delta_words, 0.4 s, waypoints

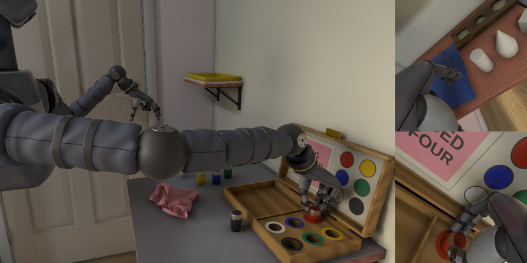R 304 378 642, 0 100 0, 96 0 29, 21, tips 15 28 124, 24 62 125, 6 66 125, -10 43 56, -22 42 51. L -235 266 1204, 0 100 0, -96 0 -29, 96, tips 15 12 123, 23 -106 124, 6 -106 125, -10 -40 67, -21 -39 60. Base. Camera 1216, 0 26 96, 100 0 0

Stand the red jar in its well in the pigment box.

R right 1 up 1 near 2 tipaway 0 close 14t499512497i500498499m500491497r500500500l501499501 L right 0t500500500i500500500m500500500r500500500l500500500 B500500500
